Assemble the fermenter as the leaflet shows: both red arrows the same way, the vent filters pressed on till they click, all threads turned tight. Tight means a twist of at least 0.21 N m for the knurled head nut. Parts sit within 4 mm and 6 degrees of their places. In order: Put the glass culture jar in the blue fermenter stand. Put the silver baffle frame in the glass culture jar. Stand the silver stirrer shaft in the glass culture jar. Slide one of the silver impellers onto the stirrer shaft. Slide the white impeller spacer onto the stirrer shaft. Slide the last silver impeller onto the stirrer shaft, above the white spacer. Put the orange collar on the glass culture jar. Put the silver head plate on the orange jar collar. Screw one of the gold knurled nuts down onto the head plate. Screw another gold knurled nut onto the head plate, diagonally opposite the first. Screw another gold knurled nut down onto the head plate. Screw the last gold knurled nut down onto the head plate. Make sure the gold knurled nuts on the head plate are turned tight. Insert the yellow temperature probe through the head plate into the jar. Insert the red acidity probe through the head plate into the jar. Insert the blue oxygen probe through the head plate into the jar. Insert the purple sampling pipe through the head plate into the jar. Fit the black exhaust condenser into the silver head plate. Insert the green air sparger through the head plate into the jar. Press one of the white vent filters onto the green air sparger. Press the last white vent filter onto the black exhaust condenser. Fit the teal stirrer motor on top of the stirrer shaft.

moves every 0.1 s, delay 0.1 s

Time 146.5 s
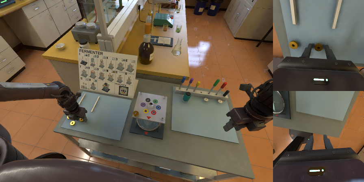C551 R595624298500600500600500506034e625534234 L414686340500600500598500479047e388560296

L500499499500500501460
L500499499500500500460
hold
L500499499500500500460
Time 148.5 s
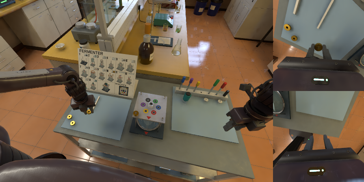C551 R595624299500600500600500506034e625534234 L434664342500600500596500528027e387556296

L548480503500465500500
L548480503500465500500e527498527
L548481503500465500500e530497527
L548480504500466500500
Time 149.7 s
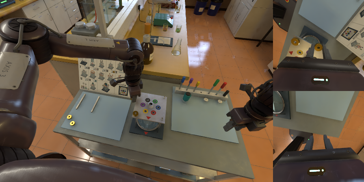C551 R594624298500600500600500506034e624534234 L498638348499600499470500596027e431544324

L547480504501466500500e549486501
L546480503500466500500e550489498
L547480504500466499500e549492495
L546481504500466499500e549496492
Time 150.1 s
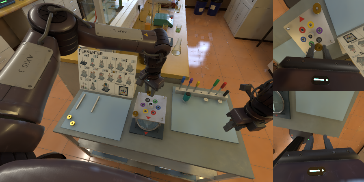C551 R594624298500600500600500506034e624534234 L520630349499600500426500567027e452537324

L543483504500468499500e549498489
L533494502501475500500e541504489
L521507501501484500500e530510492
L508515500500492499500
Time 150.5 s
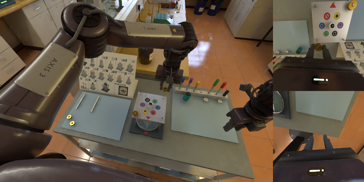C551 R594624298500600500600500506034e624534234 L537626351499600500405499530027e471536320

L500515500
L497510500
hold
hold
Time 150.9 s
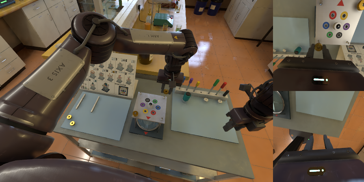C551 R594624298500600500600500506034e624534234 L539631351500600500403500526027e474540319

hold
hold
hold
L496499499500499500500
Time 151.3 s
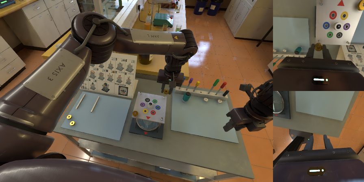C551 R594624298500600500600500506034e624534234 L539631351500600500404500526027e474540319

hold
hold
hold
L498506499
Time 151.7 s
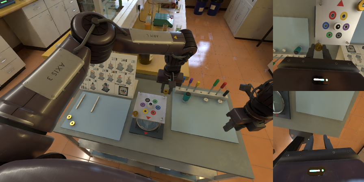C551 R594624298500600500600500506034e624534234 L538631351500600500403500526027e474540319

L498512499
L498514498
L498511499
L498506499
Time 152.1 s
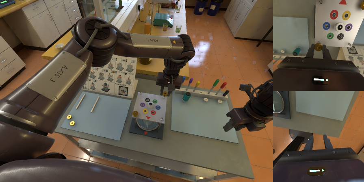C551 R594624298500600500600500506034e624534234 L538635351500600500403500526027e474542320

hold
hold
hold
L498501499
L498503499
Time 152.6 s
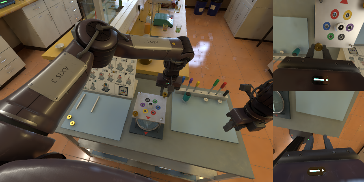C551 R594624298500600500600500506034e624534234 L538637351500600500403500526027e474544320

L499504499
L499504498
L498504498
L498505499
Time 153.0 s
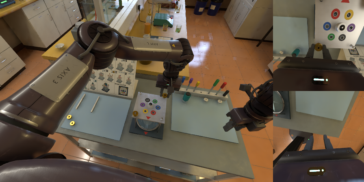C551 R594624298500600500600500506034e624534234 L538639351500600500403500526027e475545320

L498504499
L499504499
L498504499
L498503499
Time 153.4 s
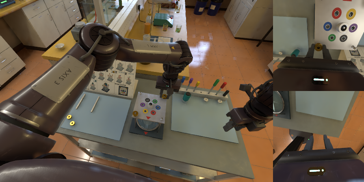C551 R594624298500600500600500506034e624534234 L538642351500600500403500526027e475546320

hold
L499501499
hold
hold
L499501499500525500500
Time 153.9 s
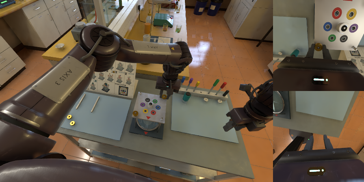C551 R594624298500600500600500506034e624534234 L538642352500600500403500526027e476547320

L499501499501550500500e508487495
L499501498501558500500
L499501498500558500500
L499501498500558500500e507494496
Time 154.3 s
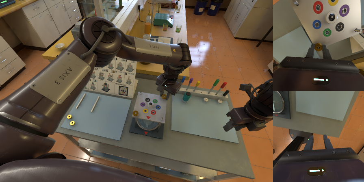C551 R594623298500600500600500506034e624534234 L539642352500600500426500568027e477542319

L499501498500559500500e505500498
L499501498500559500500e504504499
L499501497500558500500e501503500
L498501497500558500500e503502499
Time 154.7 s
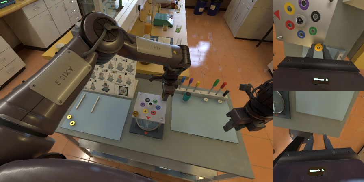C551 R594624298500600500600500506034e624534234 L539642351500600500518500598027e478540318

L498501498500559500500e503503499
L498501498500559500500e501504500
L498501498500558500500e503502499
L498501498500558500500e503501499
